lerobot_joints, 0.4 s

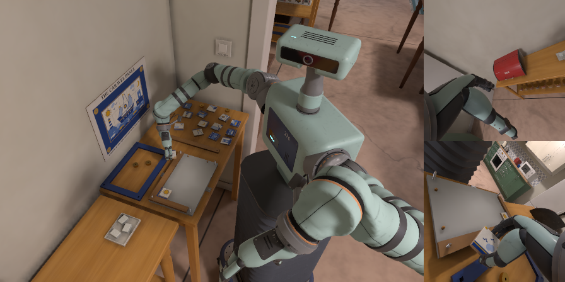R joints 27 73 -48 83 137 -66 -70, 392 -386 65, 1 -1 -100, 17 99 -1, 45, tips 12 10 104, 18 67 105, 3 67 105. L joints -19 114 61 95 140 -106 55, 378 413 575, 0 0 -100, -100 0 0, 81, tips 13 10 103, 18 -89 104, 3 -90 105. Torso joints 333. Base. Camera 511 601 1092, -23 -68 -70, -95 31 0
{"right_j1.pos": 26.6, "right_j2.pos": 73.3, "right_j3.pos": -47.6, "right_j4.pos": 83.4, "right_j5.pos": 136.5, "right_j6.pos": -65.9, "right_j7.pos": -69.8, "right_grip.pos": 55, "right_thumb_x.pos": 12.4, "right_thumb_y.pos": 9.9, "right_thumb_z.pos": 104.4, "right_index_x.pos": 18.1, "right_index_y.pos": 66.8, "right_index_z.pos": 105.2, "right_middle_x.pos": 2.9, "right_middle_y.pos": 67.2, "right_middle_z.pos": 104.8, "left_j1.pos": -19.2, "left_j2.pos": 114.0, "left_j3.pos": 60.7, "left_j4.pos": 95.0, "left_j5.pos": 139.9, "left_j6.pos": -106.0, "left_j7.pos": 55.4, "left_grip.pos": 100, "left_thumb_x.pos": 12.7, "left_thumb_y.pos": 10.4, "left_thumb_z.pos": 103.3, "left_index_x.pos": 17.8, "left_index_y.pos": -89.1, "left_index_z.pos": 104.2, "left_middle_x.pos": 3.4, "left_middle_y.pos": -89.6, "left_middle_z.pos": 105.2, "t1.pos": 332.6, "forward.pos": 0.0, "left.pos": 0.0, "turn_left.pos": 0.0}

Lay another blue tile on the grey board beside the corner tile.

{"right_j1.pos": 39.4, "right_j2.pos": 62.4, "right_j3.pos": -55.0, "right_j4.pos": 80.6, "right_j5.pos": 136.4, "right_j6.pos": -85.4, "right_j7.pos": -74.2, "right_grip.pos": 37, "right_thumb_x.pos": 13.6, "right_thumb_y.pos": 31.2, "right_thumb_z.pos": 100.6, "right_index_x.pos": 17.6, "right_index_y.pos": 52.6, "right_index_z.pos": 102.4, "right_middle_x.pos": 3.1, "right_middle_y.pos": 59.2, "right_middle_z.pos": 103.0, "left_j1.pos": -19.2, "left_j2.pos": 113.9, "left_j3.pos": 60.7, "left_j4.pos": 95.1, "left_j5.pos": 140.0, "left_j6.pos": -106.1, "left_j7.pos": 55.4, "left_grip.pos": 100, "left_thumb_x.pos": 12.7, "left_thumb_y.pos": 10.4, "left_thumb_z.pos": 103.3, "left_index_x.pos": 17.8, "left_index_y.pos": -89.1, "left_index_z.pos": 104.2, "left_middle_x.pos": 3.4, "left_middle_y.pos": -89.6, "left_middle_z.pos": 105.2, "t1.pos": 332.6, "forward.pos": -0.1, "left.pos": 0.0, "turn_left.pos": 0.0}
